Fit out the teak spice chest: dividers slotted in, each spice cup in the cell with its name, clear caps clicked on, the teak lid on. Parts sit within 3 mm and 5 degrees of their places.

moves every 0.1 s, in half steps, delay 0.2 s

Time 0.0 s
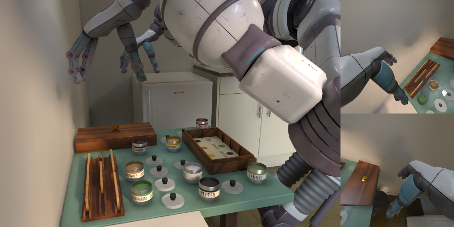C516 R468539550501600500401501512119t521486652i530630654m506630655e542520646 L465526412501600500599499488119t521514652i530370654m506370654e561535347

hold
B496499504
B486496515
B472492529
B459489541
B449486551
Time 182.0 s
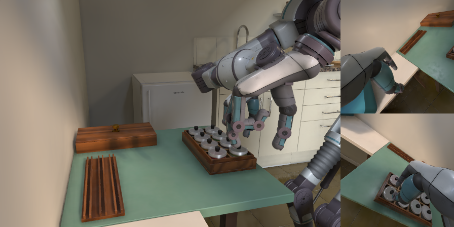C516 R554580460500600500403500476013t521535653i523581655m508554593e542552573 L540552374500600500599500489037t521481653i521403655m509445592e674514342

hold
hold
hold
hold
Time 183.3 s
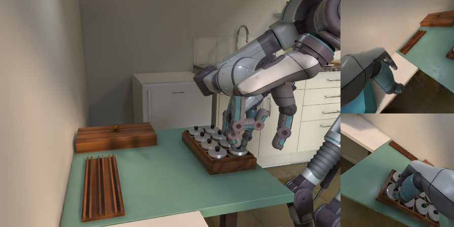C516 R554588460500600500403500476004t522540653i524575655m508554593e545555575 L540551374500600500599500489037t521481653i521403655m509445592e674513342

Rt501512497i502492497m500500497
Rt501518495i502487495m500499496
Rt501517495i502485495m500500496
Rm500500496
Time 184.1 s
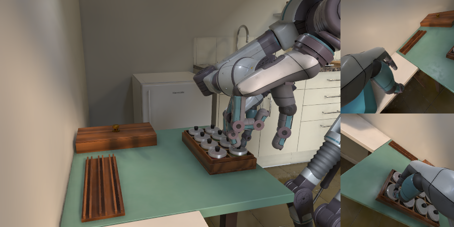C516 R554587460500600500403500476001t521542653i524572655m508554586e545555574 L540552374500600500599500489037t521481653i521403655m509445592e674513342

R498500500m500500496
R496498498
hold
Rt502514496i502486495m500501498e496492498
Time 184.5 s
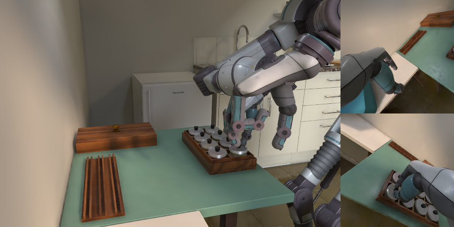C516 R553587460500600500403500476001t521542653i525572655m509554582e545555574 L540552374500600500599500489037t521481653i521403655m509445592e674513342

R500504500t501506498i501494498m500501500
R500506500t500499500i500501500m500500501
R500506500
hold
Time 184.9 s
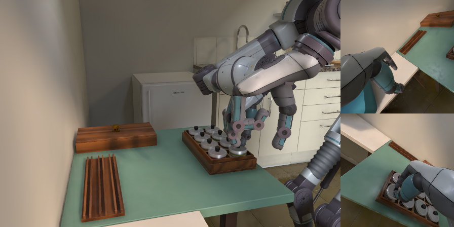C516 R553587460500600500403500476002t521542653i525573655m509555579e544554574 L540551374500600500599500489037t521481653i521403655m509445592e674513342

Rt500499500i500501500
Rt500498500i500502500
Rt500494500i499507500m500499502
Rt501493500m500498505
Rt501496500m500500509
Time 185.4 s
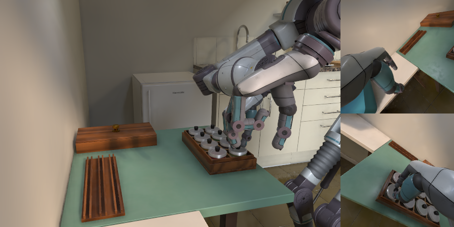C516 R553588460500600500403500476005t521539653i525575655m509555581e544555574 L540552374500600500599500489037t521481653i521403655m509445592e674513342

Rt501500500i499502500
Rt500501500m500501505
R500482500t500501500m500500503
R498456500m500500503
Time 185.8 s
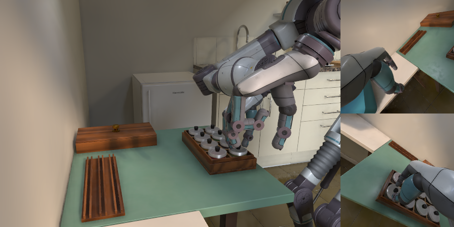C516 R553588460500600500403500476014t521534653i523581655m509554589e544555574 L540552374500600500599500489037t521481653i521403655m509445592e674513342

R470450494e482472490
R434460485e478464496
R420482483e482470502
R426502485e492482504
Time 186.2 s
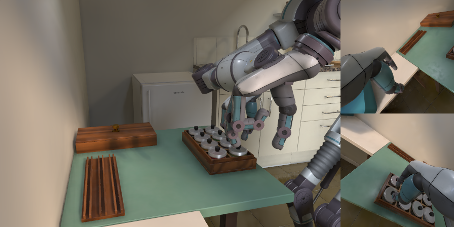C516 R551580459500600500403500476013t522534653i523582655m509554593e542552573 L540551374500600500599500489037t521481653i521403655m509445592e674513342

R452512491
R480512496
R498510498
R502504500
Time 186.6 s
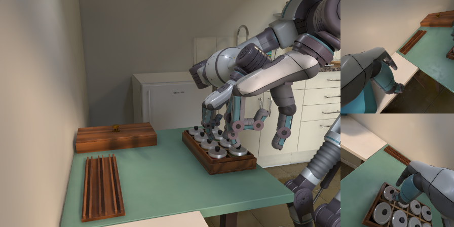C516 R536579456501600500403501476013t522535653i523582655m509554593e540547573 L539552374500600500599500489037t521481653i521403655m509445592e674513342

hold
hold
hold
R500520500
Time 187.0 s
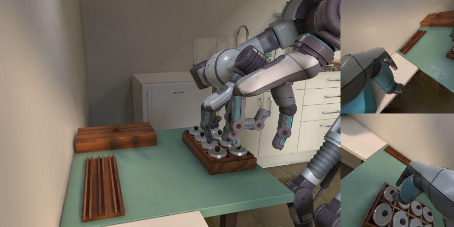C516 R536580456500600500403500476013t522535653i523582655m509554593e540548574 L540552374500600500599500489037t521481653i521403655m509445592e674513342

R500540498t500501500i500497500
R500538500t500504500i501494500
R500524500t500504500i501494500
R498510500t500504500i501494500e500498500
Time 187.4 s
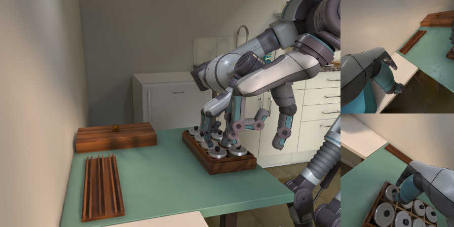C516 R536586456500600500403500476012t522535653i523580655m509554593e541550574 L540552374500600500599500489037t521481653i521403655m509445592e674513342

Rt500504500i501494500
Rt500504500i501494500
Rt499499500i500496500
R500502500t500505499i500494498m500500499
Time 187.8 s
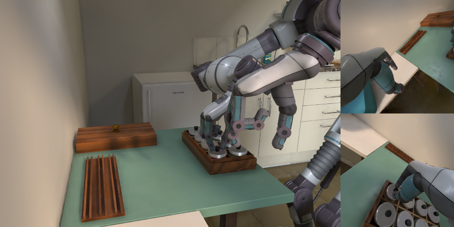C516 R535588456500600500403500476004t522539653i524573655m509554593e542550575 L540551374500600500599500489037t521481653i521403655m509445592e674513342

Rt501512496i502488495m500500496
Rt502518495i503484494
Rm500500496
Rm500500496
R500496500i502484494m500500496
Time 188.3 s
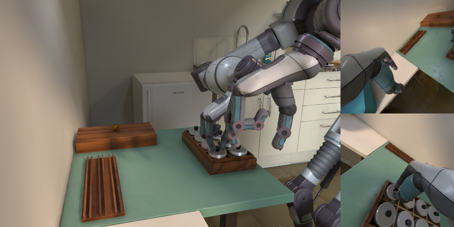C516 R535588456500600500403500476002t522541653i524571655m509554590e542551575 L540552374500600500599500489037t521481653i521403655m509445592e674513342

R500494500m500500496
R500494500
Ri503484494m500500496
R502498500
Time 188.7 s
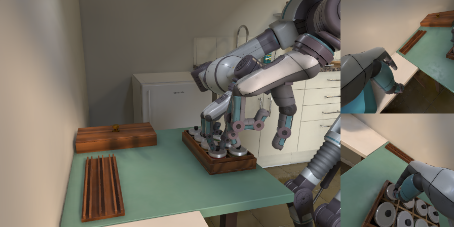C516 R535587456500600500403500476001t521541653i524571655m509554585e542550575 L540552374500600500599500489037t521481653i521403655m509445592e674513342

R504498500m500500497
Rm500501497
Rt502512497i502488496m500501499
R500504500t501504499i501496499m500500501
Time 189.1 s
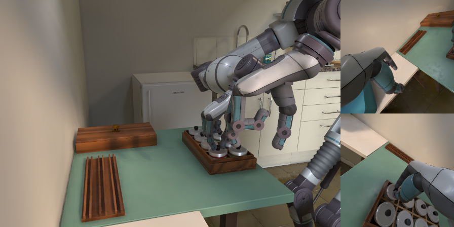C516 R536587456500600500403500476001t521541653i525571655m509554581e542550575 L540552374500600500599500489037t521481653i521403655m509445592e674513342

R500508500t500499500i500501500
hold
Rt500499500i499500500
Ri499501500
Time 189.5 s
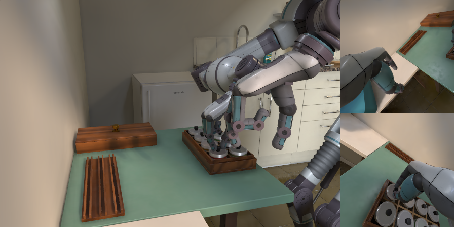C516 R536588456500600500403500476003t521540653i525572655m509555580e542551575 L540552374500600500599500489037t521481653i521403655m509445592e674513342

Rt500497500i499503500
Rt500493499i499509499m500500503
Rt501494500i499510499m500501505
Rt500498500i499507500m500500505
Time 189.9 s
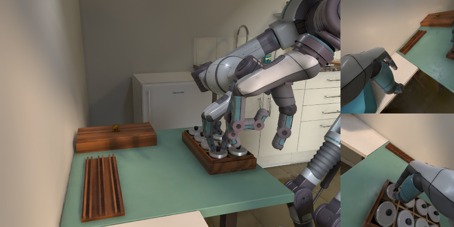C516 R536588456500600500403500476007t521537653i524574655m509555581e542551575 L540552374500600500599500489037t521481653i521403655m509445592e674513342

Rt500501500i499502500
R500496500t500502500i500499500m500500503
R496476502m500500503
R490454506t500497500i500502500
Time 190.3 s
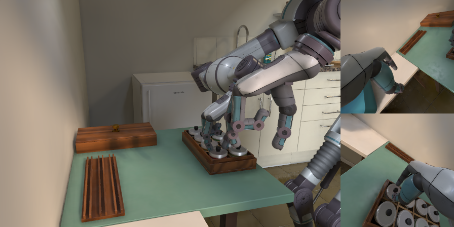C516 R536588456500600500403500476015t521534653i523583655m509555586e542551575 L540552374500600500599500489037t521481653i521403655m509445592e674513342

R474458518500490500500t500495500i499504500m500500503e486466524
R460476527502480500500e487462554
R449486533500472500500m500500503e493464570
R447492533500466500500
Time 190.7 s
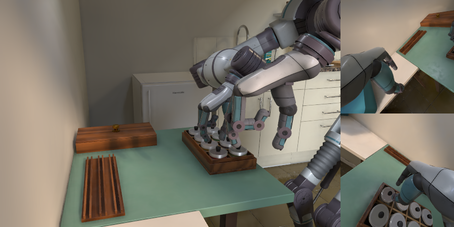C516 R532580458500600500404500471019t521531653i523585654m509555590e540547577 L540552374500600500599500489037t521481653i521403655m509445592e674513342

R441496537500464500500m500500502
R437498539498464500500
R435500541498464498500
R435500543498464498500
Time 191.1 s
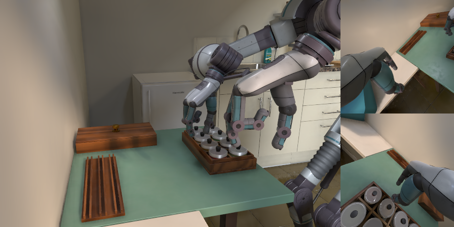C516 R520579466499600501414500448020t521530653i522586655m509554593e539539592 L540551374500600500599500489037t521481653i521403655m509445592e674514342

R433498543498464500500e509462562
R433500541498464500500
R433500541498464500500
R433502543500464498500
